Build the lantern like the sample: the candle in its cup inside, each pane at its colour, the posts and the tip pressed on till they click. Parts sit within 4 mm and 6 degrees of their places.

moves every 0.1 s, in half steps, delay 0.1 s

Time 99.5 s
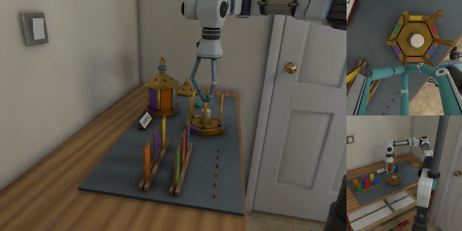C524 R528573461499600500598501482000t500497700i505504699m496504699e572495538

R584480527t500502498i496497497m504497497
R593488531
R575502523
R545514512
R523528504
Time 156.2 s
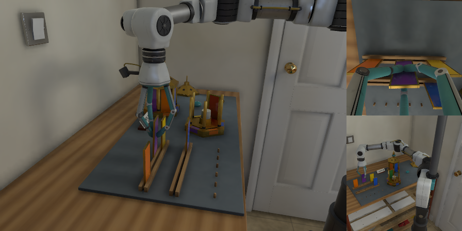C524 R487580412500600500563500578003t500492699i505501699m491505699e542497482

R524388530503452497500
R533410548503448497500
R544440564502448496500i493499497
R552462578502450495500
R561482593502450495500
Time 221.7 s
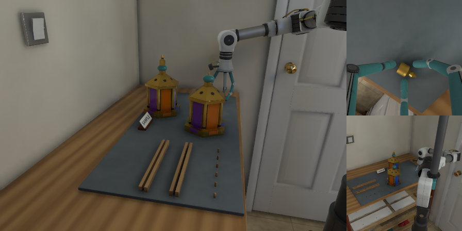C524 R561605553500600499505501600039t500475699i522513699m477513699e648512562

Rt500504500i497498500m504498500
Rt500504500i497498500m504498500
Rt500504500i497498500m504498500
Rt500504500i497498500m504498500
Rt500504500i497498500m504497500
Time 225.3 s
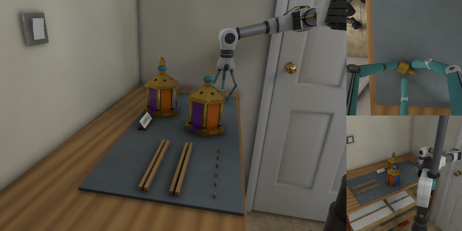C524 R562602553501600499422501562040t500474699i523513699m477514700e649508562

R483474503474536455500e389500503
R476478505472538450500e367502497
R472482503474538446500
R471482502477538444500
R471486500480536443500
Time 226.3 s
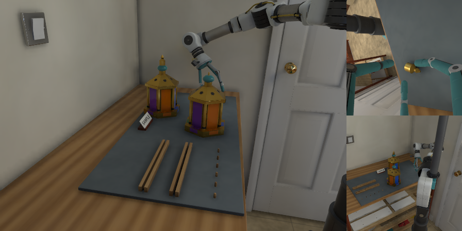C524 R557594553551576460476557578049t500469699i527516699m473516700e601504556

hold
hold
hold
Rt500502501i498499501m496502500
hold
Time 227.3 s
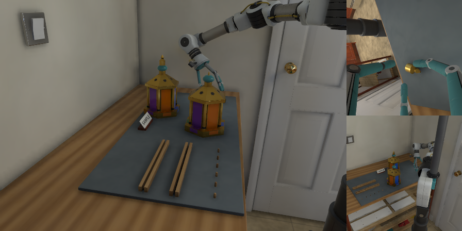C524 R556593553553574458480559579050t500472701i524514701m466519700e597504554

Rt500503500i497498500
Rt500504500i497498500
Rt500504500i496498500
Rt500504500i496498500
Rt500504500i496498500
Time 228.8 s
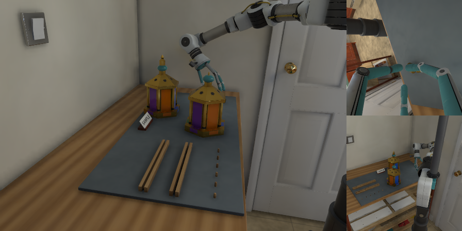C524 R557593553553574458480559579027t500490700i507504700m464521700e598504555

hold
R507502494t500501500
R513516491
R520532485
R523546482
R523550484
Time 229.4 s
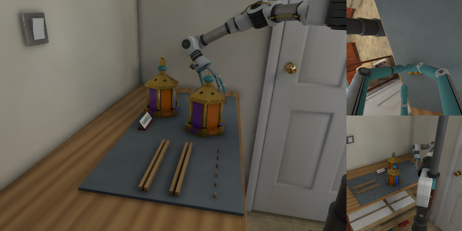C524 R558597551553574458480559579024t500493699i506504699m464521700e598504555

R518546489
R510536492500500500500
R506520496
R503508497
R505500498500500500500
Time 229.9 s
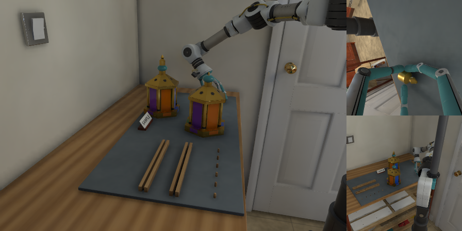C524 R560605550554573458481559579024t500493699i506504699m464521700e596505554

hold
hold
Rm503498500
R504494495m504497500
Rm504497500
Rm504498500
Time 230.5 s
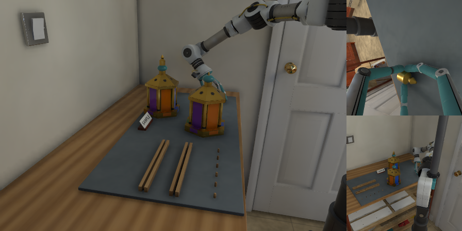C524 R560605550554573458481559579022t500493699i506504699m467519700e595505553

Rm504498500
Rm504498500
Rm504498500
Rm504498500
Rm504498500
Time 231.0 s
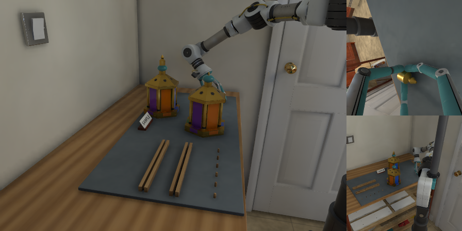C524 R560605550554573458481559579018t500493699i506504699m472516700e595505553

Ri499499500m505498500
Rm505498499
Rt500501500i498499500m506497499
Rt500502500m506497499
Ri496500499
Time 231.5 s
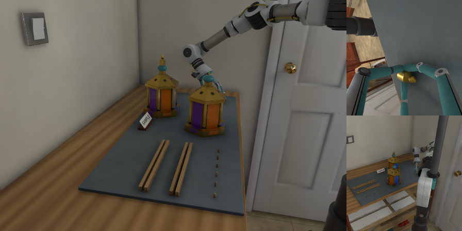C524 R560605550554573458481559579016t500493700i506503700m475515700e595505553

R506492496506500501500t500504499m506497499
R507486494515502505500
R509480491533506510500
R509474489550510516500e581478534
R508472486564512524500
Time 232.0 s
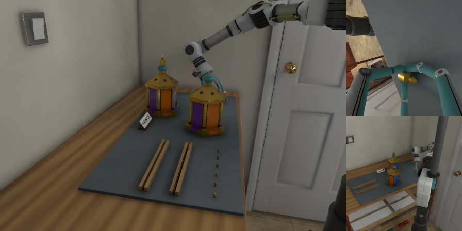C524 R561604550551579465480550585016t500494700i506503700m475515700e600504556

R508472488570514529500
R506474487570516534500
R506476487569520537500
R506478487567520541500e559480511
R509484489564522544500e551484508
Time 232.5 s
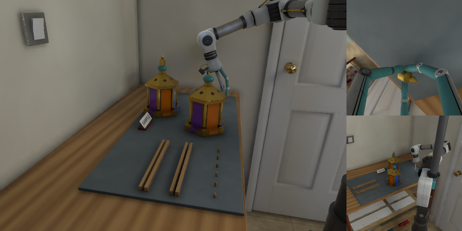C524 R561601550531595503485501599016t500494700i506503700m475515700e619498562

R513492491563520546500e541490505
R513500491561520549500
R512506488558520552500
R510512487556518556500
R510516487552516556500e469508497
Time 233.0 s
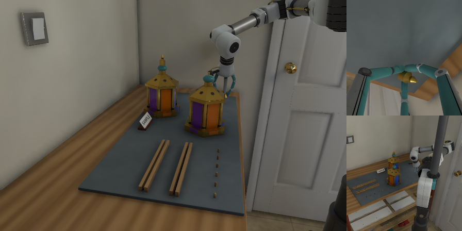C524 R561601551503590542506457590016t500494700i506503700m475515700e627495563

R508516488546514554500
R504514491535510544500
R502514495522506530500
R502516496512502517500
R501516498
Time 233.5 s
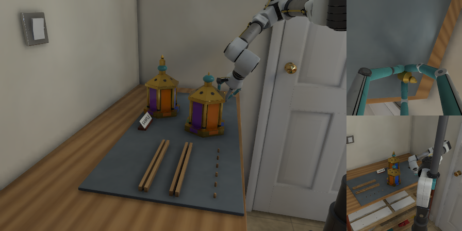C524 R561603551482574565528441575016t500494700i506503700m475515700e619497562

R502512496
R501506498
hold
hold
hold
hold
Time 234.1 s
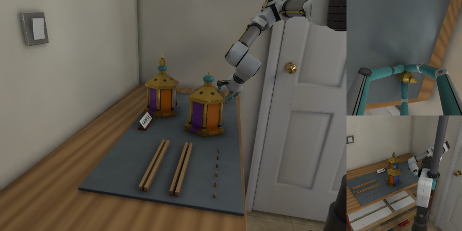C524 R561605551480572566530440574016t500494700i506503700m475515700e615497561

hold
R501498498
R500498500
hold
R500498500
hold
R501498498
hold
Rt500499500i500500499m505497499
Rt500499500i500500499m502499500
Ri500501500m499500500
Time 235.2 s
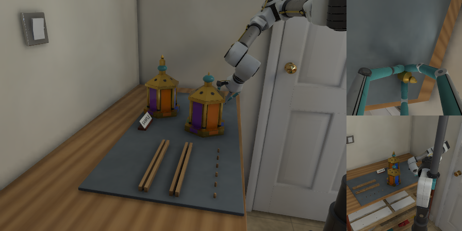C524 R560606551480572566530440574016t500494700i506503700m475515700e615497561

Rt500499500i501501501m499501500
Rt500498500i502501501m498501500
Rt500497500i502501500m498501500
Rt500492500i506504499m496502499
Rt500480500i513508499m492505499
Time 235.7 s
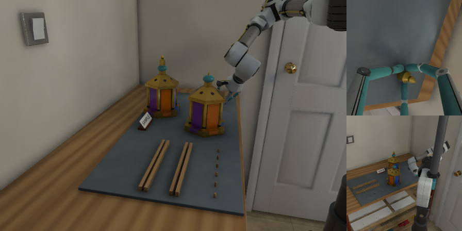C524 R560606551480572566530440574020t500493699i508505700m472516701e615497561

Rt500472500i516509500m489506499
R502500496499500502500t500465500i516509500m487507500
Rt500463502i514508500m487507500
Rt500465504m493504500
Rt500466505m499501500
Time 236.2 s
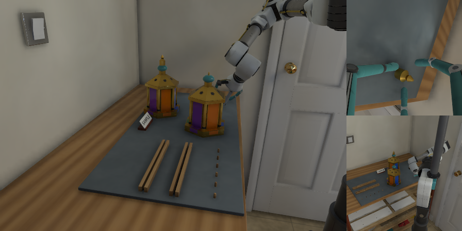C524 R561605552480572567531440574059t500479694i530517700m455526700e616497561

Rt500464505m502499500
R498504490t500462505m503498500
R503482493t500461506m504498500
R508460497495500498500t500462505m504498500
R510446502479500493500m504498500e601482515
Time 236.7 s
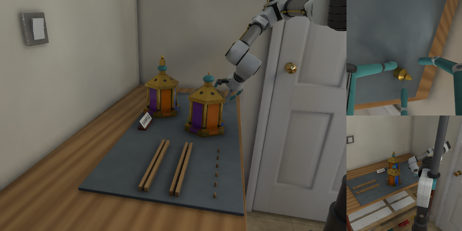C524 R561603553480572567531440574064t500475697i534520700m456525700e617497561

R513446510460500486500m504498500
R511454514443500481500m504498500
R507462519430500480500t500508500m504498500e633480501
R502470516422500478500t500518500m504497500e606492497
R496474518421500480500t500517499m504497500e574510496
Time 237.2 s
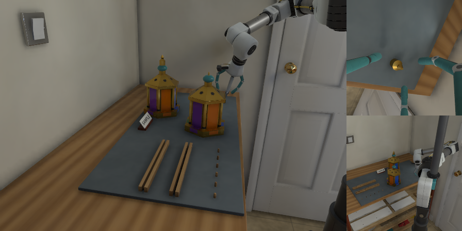C524 R564596553489588545526458587081t500443700i534520700m462522700e640492563

R495478515430500484500
R495484511446498489500t500504500
R497488503466498493500
hold
hold
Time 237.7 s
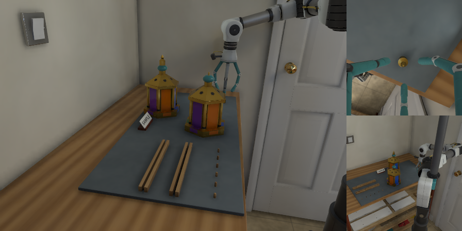C524 R564593554499600503523497597066t500461700i534520700m466519700e650494563

R502498496498500499500
hold
hold
hold
hold
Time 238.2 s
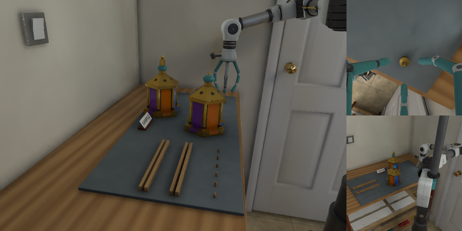C524 R564593553500600500523500597066t500461700i534520700m466519700e650494563

hold
R500498496
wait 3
R496516498t500503500i498499500m503499500
R495534498t500509500i493496500m508496500
R494546499t500513500i490494500m511494500
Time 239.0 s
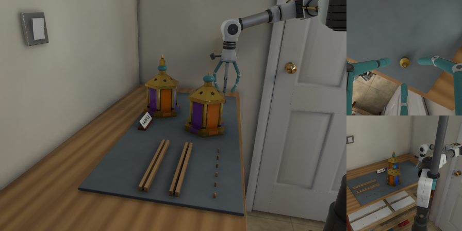C524 R564594553500600500523500597062t500463700i533519700m468519700e650495563

R496544498t500513500i489494500m511494500e481520503
R501528498t500506500i490494500m505497500
Rt500505500i495497500m505497500
Rt500503499m502498499
Rt500507498i494497498m508495498
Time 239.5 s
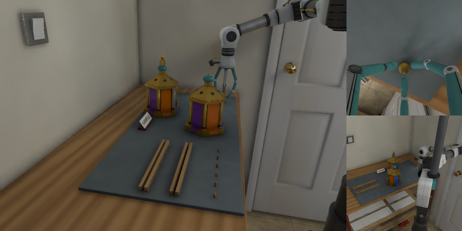C524 R563601553500600500523500597031t500479700i519511700m480512700e647497563

Rt500501500i499499500m501499500
R499498497t500498501
Rt500503501i498499501m502499501
Ri496498500
R501498498t500506500i495498500m504498500
Rt500505500i496498500m505498500
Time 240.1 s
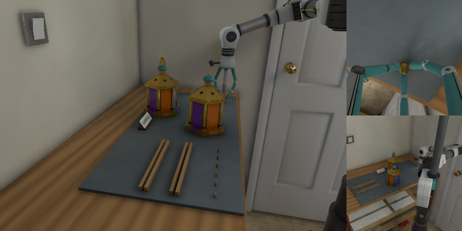C524 R563601553500600500523500597020t500484700i515508700m485508700e647497563

Rt500505500i496497500m504498500
Rt500506500i496497500m504497500
Rt500501500i496497500m505497500
Rt500503499i498499499m502498499
Rt500507497i493496497m507495497
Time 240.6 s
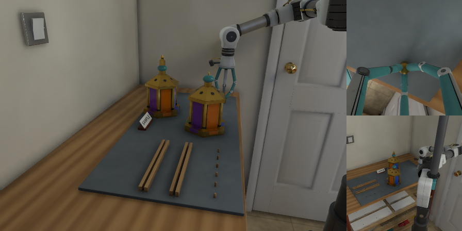C524 R563601553500600500523500597010t500490700i510505700m490506700e647497563

Rt500512496i488494495m512493495
Rt500512495i486492494m515491493
Ri486492494
R501486498
R501462498m514491494
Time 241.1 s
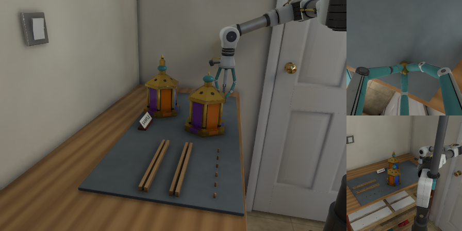C524 R563601553500600500523500597008t500491699i509505699m490506700e647497563

R501426498
R500394496e519480497
R500370496e517476497
R502360496e517478497
R500356491e508474497
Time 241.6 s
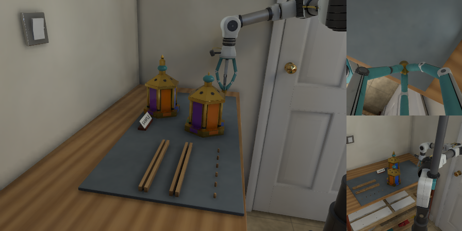C524 R563587553500600500523500597008t500491699i509505699m490506700e651493562

R496358480e496474498
R486368459e476476500
R474384431e459480503
R462408404e432486505
R455434385e419492505
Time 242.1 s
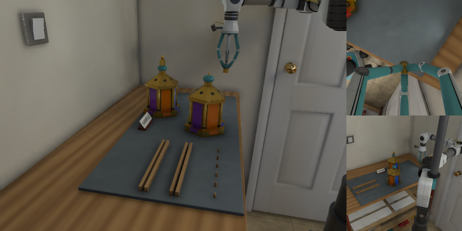C524 R561560548500600500523500597008t500491699i509505699m490506700e650488562

R449454374e402502504
R449466370
R448470367t500510497i485492494m515492494
R449472365
R449472365
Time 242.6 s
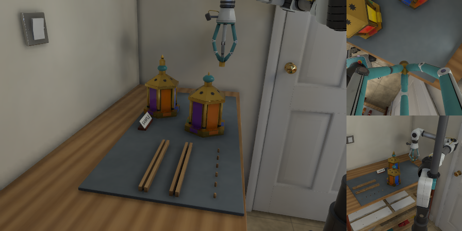C524 R551550525500600500523500597008t500491699i509505699m490506700e631487563

R449472365
R448472367
R448472367
R450472368
R452474369
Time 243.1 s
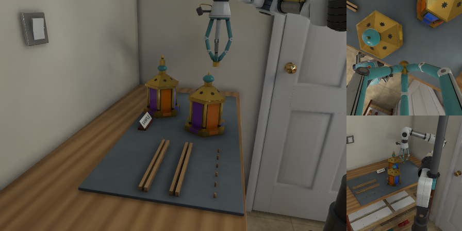C524 R540544498500600500523500597008t500491699i509505699m490506700e603492557

R460484385
R471502414
R484512447
hold
hold
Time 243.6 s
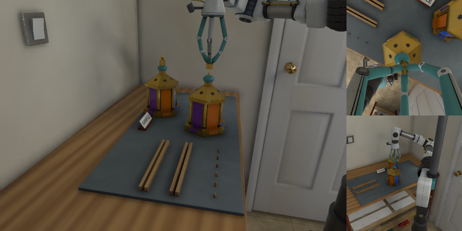C524 R532543477500600500523500597008t500491699i509505699m490506700e581499545

R502500496
hold
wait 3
R506496501
hold
R506496501
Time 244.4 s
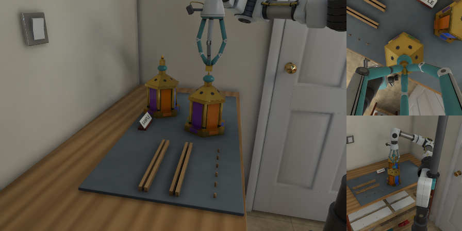C524 R531544476500600500523500597008t500491699i509506699m490506700e580499545

hold
hold
R502500495507500499500
R501502492512500497500t500509497i485492493m516492493
R501504492
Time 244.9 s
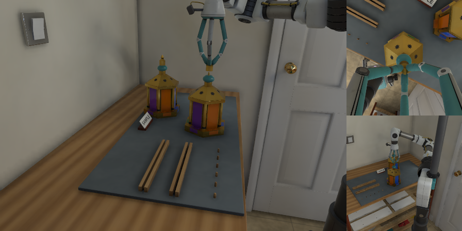C524 R532544477500600501523499597008t500491699i509505699m490506700e580499545

R502506495508500497500
R503510499
R504512500
R503510499
hold
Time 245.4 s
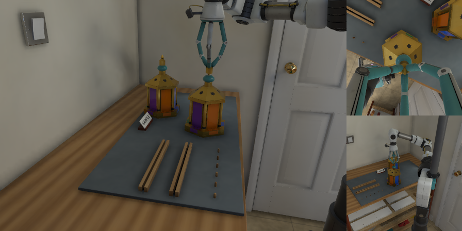C524 R532546476502600506523494597008t500491699i509505699m491506699e577500542

hold
hold
R503514499t500514495i479488490m522488490
R503524499t500517494i476487488m525486488
R503534499i475486488m526486487
R503540499t500519493i477486490m523486489
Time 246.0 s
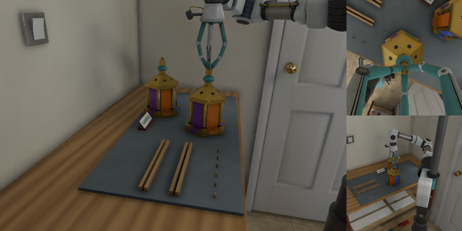C524 R532547476502600506523494597007t500491699i509506699m491506699e577500542

R503534499t500516494i480488491m520487491
Rt500510497i486491495m514490495
Rt500506498i492494497m508493497
hold
hold
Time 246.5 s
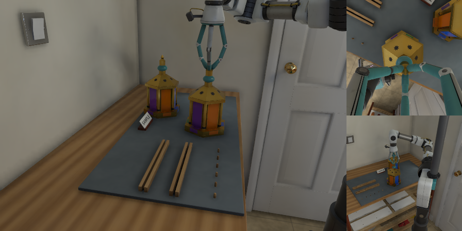C524 R532548476501600506523494597008t500493698i509507698m491508698e578500543

hold
R504520502
R504508502
R504496502
R504488502
R504486500t500507498i490494497m510493497
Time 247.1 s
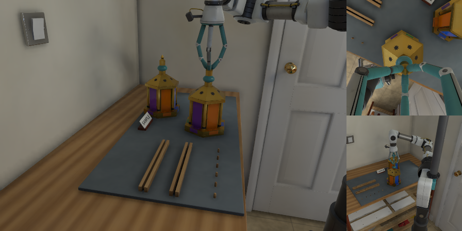C524 R532548476502600506523494597008t500492698i509506698m490507698e578501543

Rt500509497i489494496m511493496
Rt500510497i488493496m513492495
Rt500511496i486492495m514491494
hold
Rm515491494
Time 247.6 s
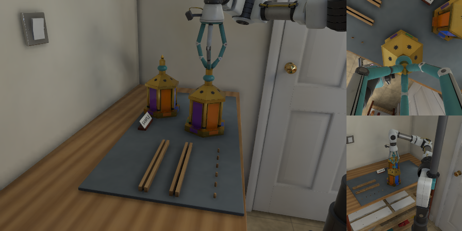C524 R532547476502600506523494597008t500492699i509506699m490506699e577501542

hold
R503498497m515492494
R503504497
R503508499
R503506499
hold
